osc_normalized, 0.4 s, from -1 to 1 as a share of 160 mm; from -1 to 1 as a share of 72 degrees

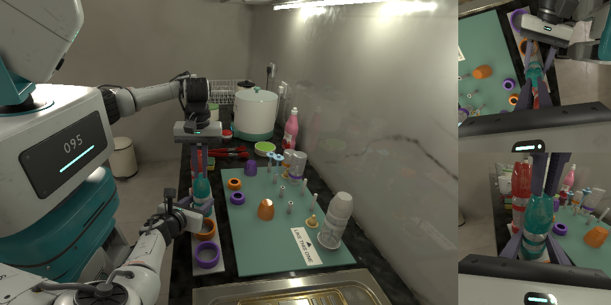R 351 208 57, 20 91 -36, 98 -22 0, 55. L 350 206 168, 0 0 -100, -99 -17 0, 14. Base. Camera 498 -359 589, -9 86 -51, 99 12 3

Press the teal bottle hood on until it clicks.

[0.000, 0.000, 0.000, 0.000, 0.000, 0.000, 0.30, -0.001, -0.002, -0.083, 0.000, 0.000, 0.000, 0.78, 0.000, 0.000, 0.000]
